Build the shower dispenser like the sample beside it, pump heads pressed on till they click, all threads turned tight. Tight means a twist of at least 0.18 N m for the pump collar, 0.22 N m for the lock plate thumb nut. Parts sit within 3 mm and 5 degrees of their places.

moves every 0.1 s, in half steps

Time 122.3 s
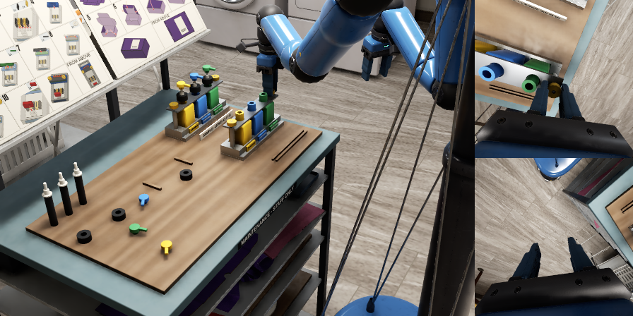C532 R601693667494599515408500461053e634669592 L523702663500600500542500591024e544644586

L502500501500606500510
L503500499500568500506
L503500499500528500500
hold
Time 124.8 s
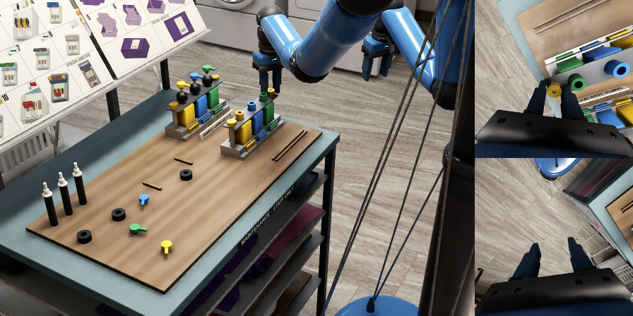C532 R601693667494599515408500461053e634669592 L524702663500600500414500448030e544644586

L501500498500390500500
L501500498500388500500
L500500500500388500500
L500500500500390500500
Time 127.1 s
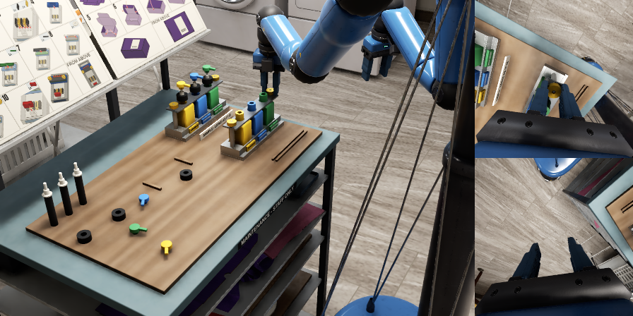C532 R601693667494599515408500461053e634669592 L524702663500600500596500472024e544645586

L501498498500548500500
L501498498500594500500
L500498500500610500500
L500498500500610500500
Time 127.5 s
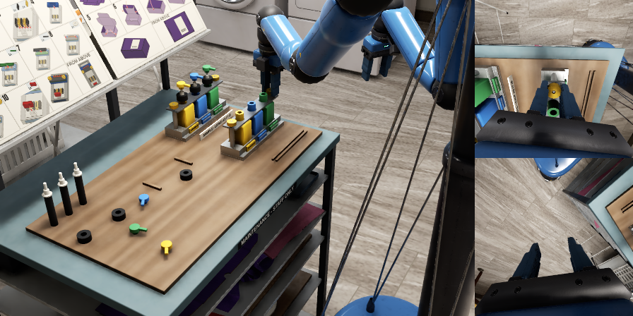C532 R601693667494599515408500461053e634669592 L524702663500600500567500426024e544644586

L500498500500610500500
L500498500500610500500
L500498500500612500500
L500498500500612500500
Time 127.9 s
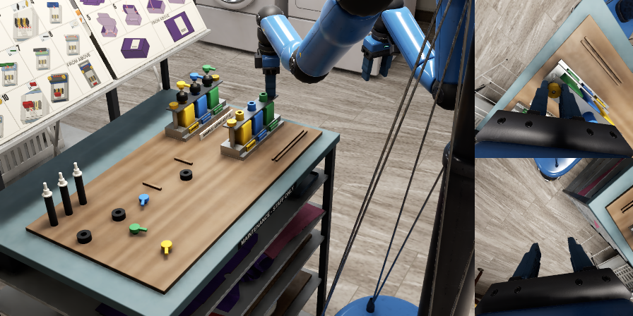C532 R601693667494599515408500461053e634669592 L524702663500600500490500401024e544644586

L500498500500612500500
L500498500500612500500
L500498500500610500500
L500498500500610500500
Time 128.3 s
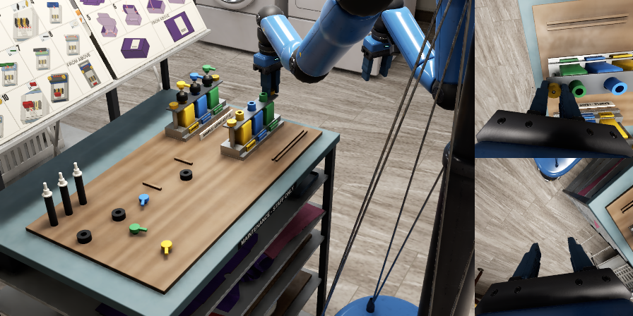C532 R601693667494599515408500461053e634669592 L524702663500600500419500441024e544644586

L500498500500612500500
L500498500500612500500
L502498501500612500500
L502498501500612500500
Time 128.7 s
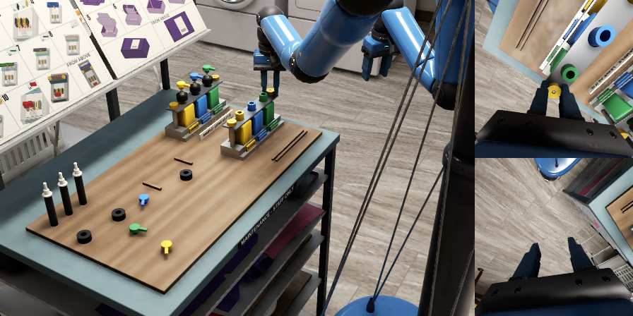C532 R601693667494599515408500461053e634669592 L524702663500600500402500522024e544644586

L502498501500610500500
L502498501500610500500
L502498501500612500500
L502498501501612498500
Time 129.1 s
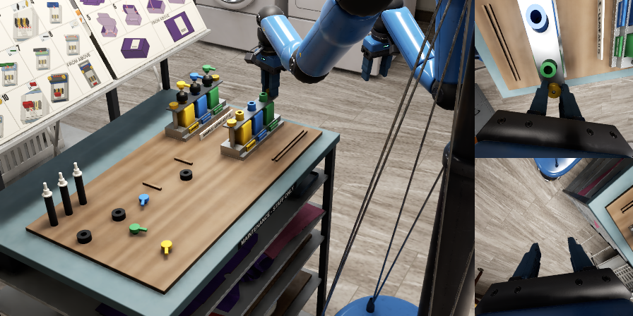C532 R601693667494599515408500461053e634669592 L523702663499600500451500587024e544644586

L502498501501612498500
L502498501500612500500
L502498501500610500500
L502498501500610500500
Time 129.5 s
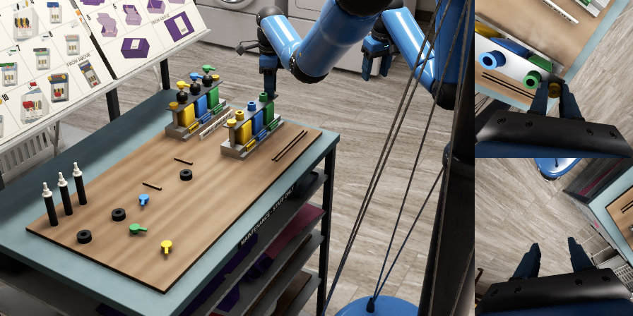C532 R601693667494599515408500461053e634669592 L523703663500600500532500595024e544644586

L502498501500610500500
L503498499500604500510
L503498499500568500506
L503498499500528500500
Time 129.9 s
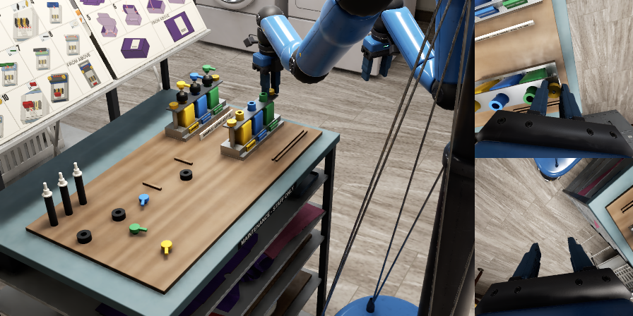C532 R601693667494599515408500461053e634669592 L524703663500600500586500551024e544645586

L503498499500508500500
hold
hold
L498500499
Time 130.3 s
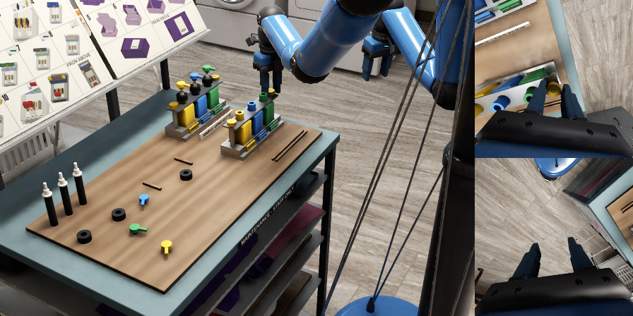C532 R602693667494599515408500461053e634669592 L524702663500600500588500548030e544645586

hold
hold
hold
L500498500500454500500
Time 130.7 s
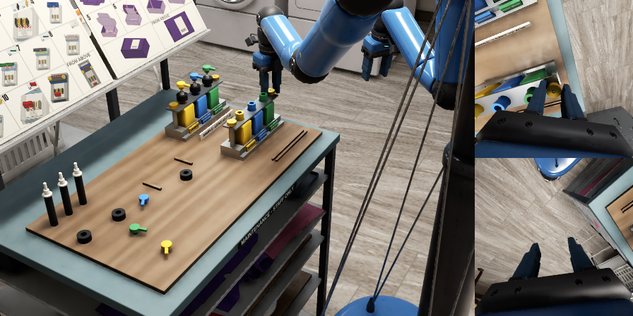C532 R601693667494599515408500461053e634669592 L524702663500600500587500548030e544645586

L500498500500408500500
L500500500500390500500
L500500500500388500500
L500500500500388500500
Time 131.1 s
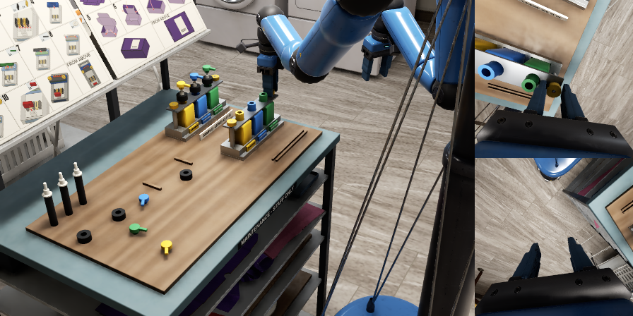C532 R601693667494599515408500461053e634669592 L524702663500600500530500595030e544644586

L500500500500390500500
L500500500500390500500
L500498500500388500500
L500498500500388500500
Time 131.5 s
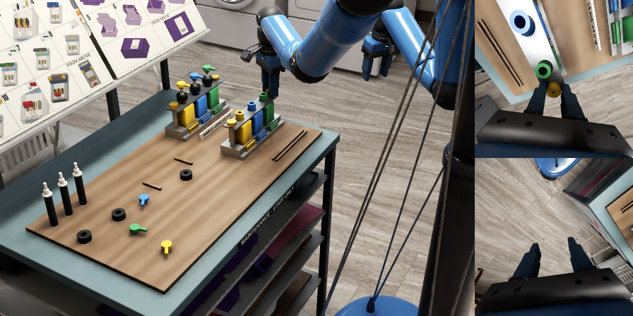C532 R601693667494599515408500461053e634669592 L524702663500600500448500586030e544644586

L500500500500390500500
L501500498500390500500
L501498498500388500500
L500500500500388500500
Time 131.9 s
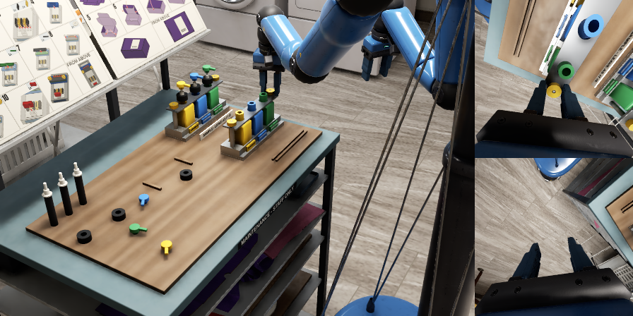C532 R601693667494599515408500461053e634669592 L524702663500600500402500519030e544645586

L502500501500390500500
L500500500500390500500
L500498500500390500500
L500498500500390500500
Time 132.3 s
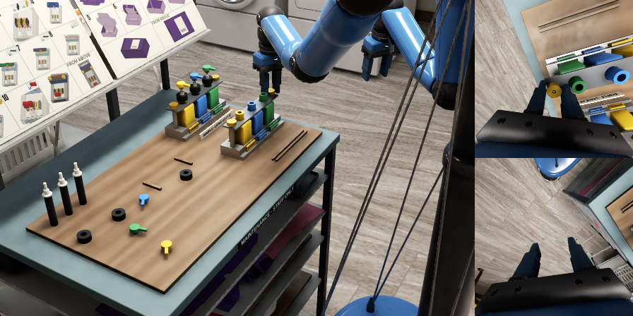C532 R601693667494599515408500461053e634669592 L524702663500600500420499440030e544644586

L500500500500388500500
L500500500500388500500
L500498500502390501500
L500498500502390501500
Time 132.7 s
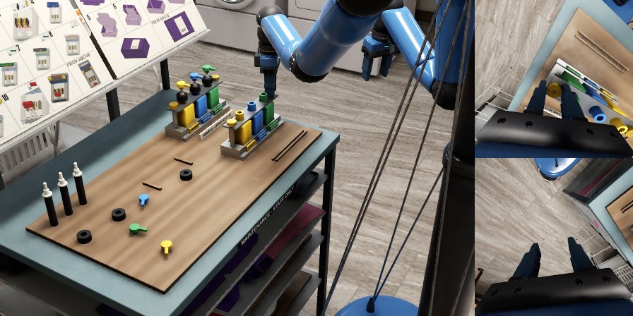C532 R601693667494599515408500461053e634669592 L524702663500600500492500400030e544644586

L501500498500388500500
L501500498500388500500
L500500500500390500500
L500500500500390500500
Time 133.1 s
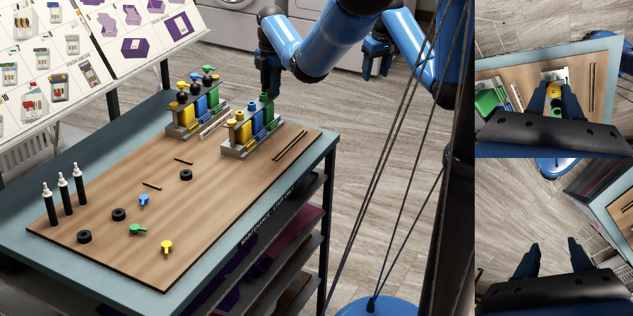C532 R601693667494599515408500461053e634669592 L524702663500600500569500428030e544644586

L500500500500396500486
L500500500500432500500
L500498500500472500500
L500498500502492501500
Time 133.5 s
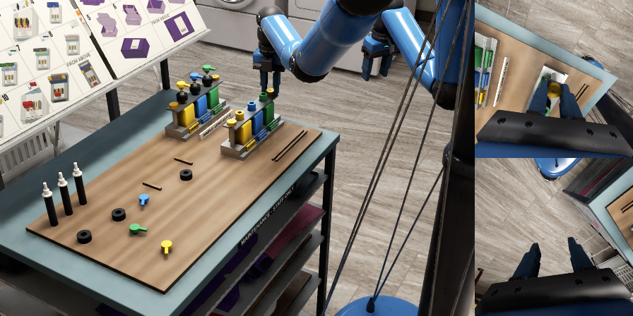C532 R601693667494599515408500461053e634669592 L524702663500600499596500471025e544644586

hold
L500498500500500500500
hold
hold
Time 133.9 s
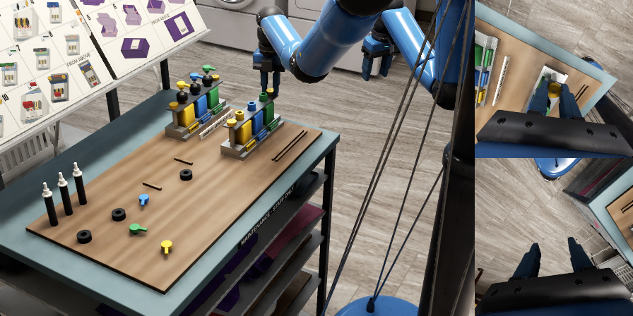C532 R601693667494599515408500461053e634669592 L524702663500600500596500472024e544644586

hold
L500498500500548500490
L500498500500594500500
L500498500500608500500
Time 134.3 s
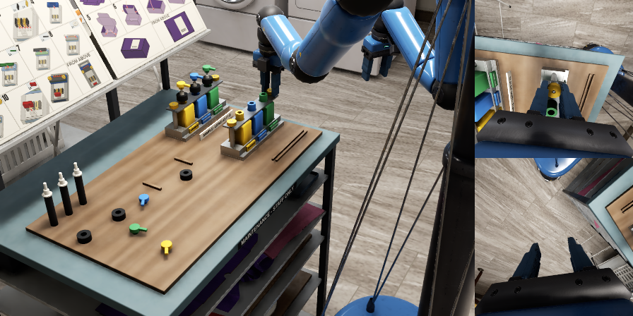C532 R601693667494599515408500461053e634669592 L524702663500600500574500433024e544644586

L500498500500610500500
L500498500500612500500
L500498500500612500500
L500498500500610500500
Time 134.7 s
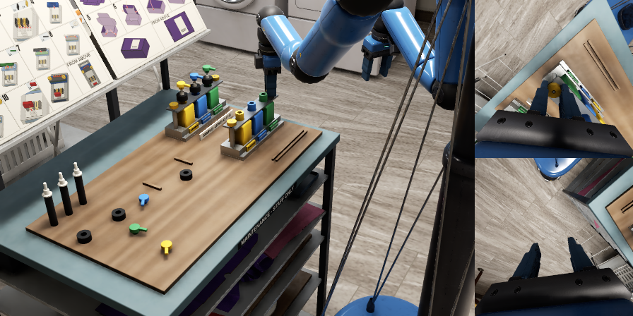C532 R601693667494599515408500461053e634669592 L524702663500600500500500400024e544644586

L500498500500610500500
L500498500500610500500
L500498500500612500500
L500498500500612500500
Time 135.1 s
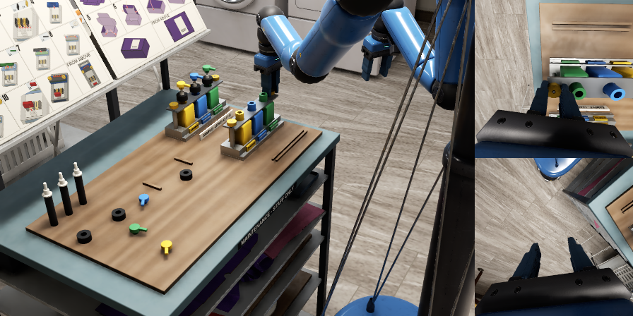C532 R601693667494599515408500461053e634669592 L524703663500600500425500434024e544644586

L500498500500610500500
L500498500500610500500
L502498501500612500500
L502498501500612500500
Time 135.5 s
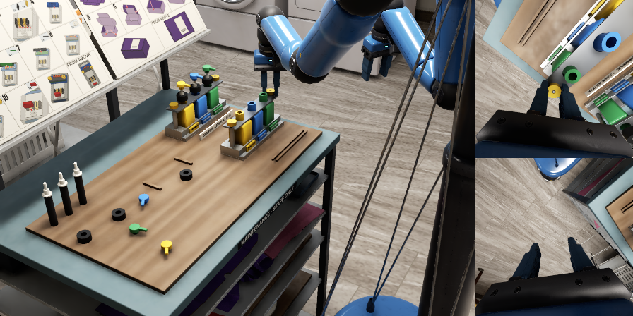C532 R601693667494599515408500461053e634669592 L524703663500600500401500511024e544644586

L502498501500612500500
L502498501500612500500
L502498501500610500500
L502498501500610500500
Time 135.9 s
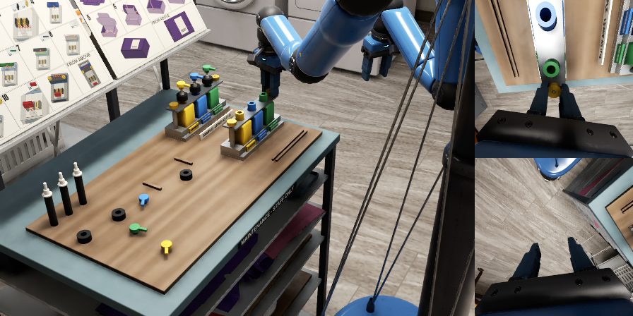C532 R601693667494599515408500461053e634669592 L524703663500600500434500575024e544644586

L502498501500612500500
L502498501500612500500
L502498501500610500500
L502498501500610500500
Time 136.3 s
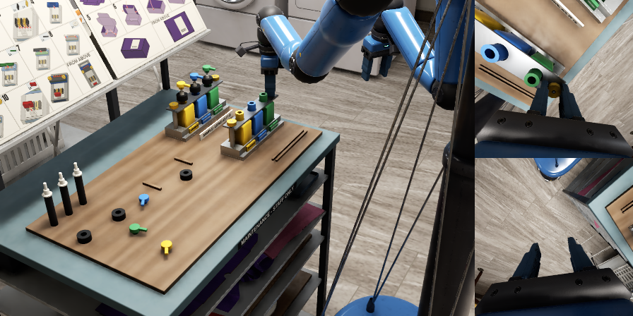C532 R601693667494599515408500461053e634669592 L524703663500600500522500598024e544644586

L502498501500612500500
L502498501500612500500
L502498501500604500510
L502498501500568500506
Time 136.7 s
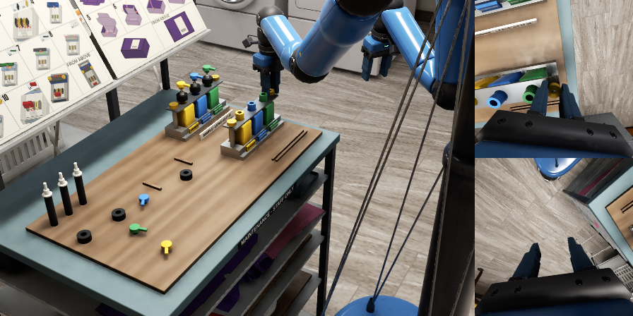C532 R601693667494599515408500461053e634669592 L524703663500600500584500554024e544644586

L502498501500530500500
hold
hold
L501500498
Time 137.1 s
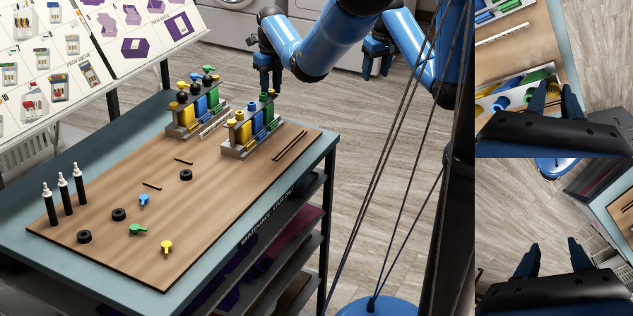C532 R601693667494599515408500461053e634669592 L524702664500600500588500548030e544644586

hold
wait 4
L501500498
hold
hold
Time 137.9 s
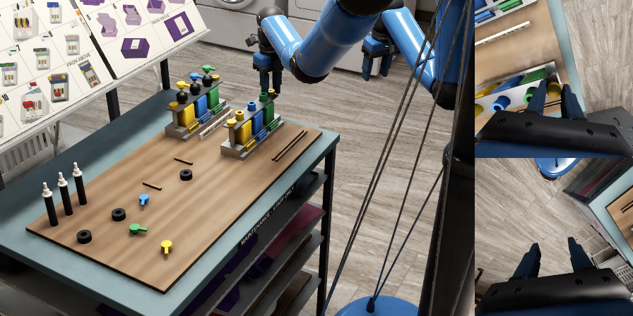C532 R601693667494599515408500461053e634669592 L524703663500600500588500548030e544645586

L500500500500454500500
L500500500500406500500
L500500500500388500500
L500500500500388500500
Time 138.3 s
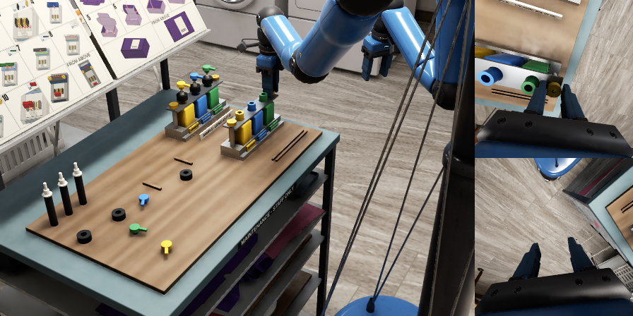C532 R601693667494599515408500461053e634669592 L524703663500600500539500592030e544644586

L500500500500388500500
L500500500500388500500
L500500500500388500500
L500498500500388500500
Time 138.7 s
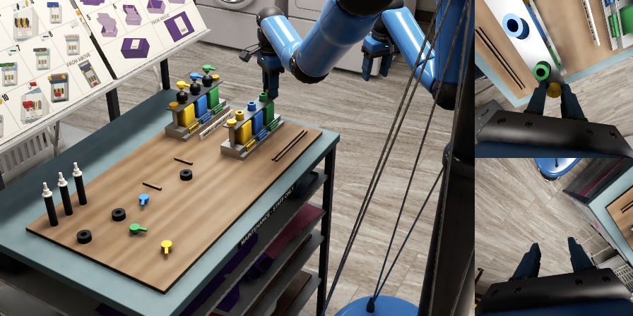C532 R601693667494599515408500461053e634669592 L524703663500600500457500590030e544644586

L501498498500388500500
L501500498500388500500
L500500500500386500500
L500500500500388500500
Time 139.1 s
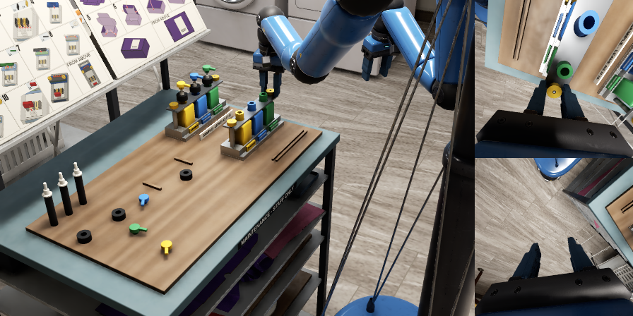C532 R601693667494599515408500461053e634669592 L524703663500600500404500526030e544645586

L500500500500388500500
L500500500500388500500
L500498500500388500500
L500498500500388500500
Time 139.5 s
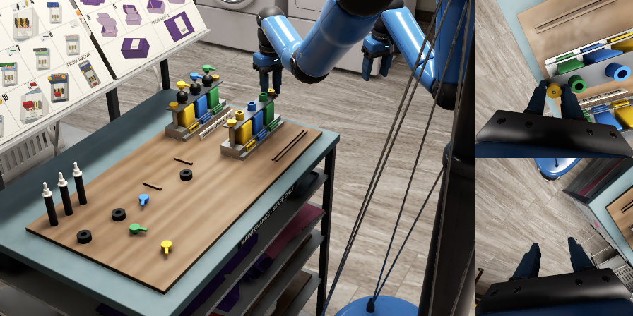C532 R601693667494599515408500461053e634669592 L524703663500600500416500445030e544645586

L500500500500388500500
L500500500500388500500
L500498500500388500500
L500498500500386500500
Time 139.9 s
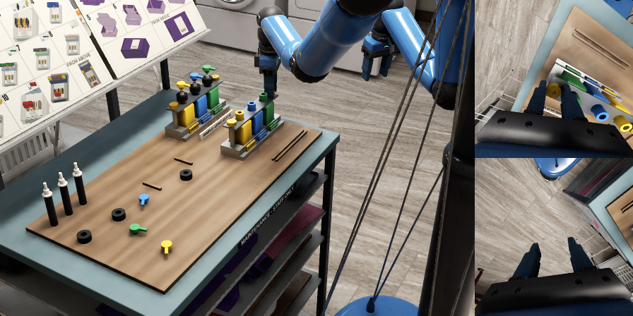C532 R601693667494599515408500461053e634669592 L524703663500600499486499401030e544644586

L500500500502386501500
L500500500502396501486
L501500498500432500500
L501498498500470500500
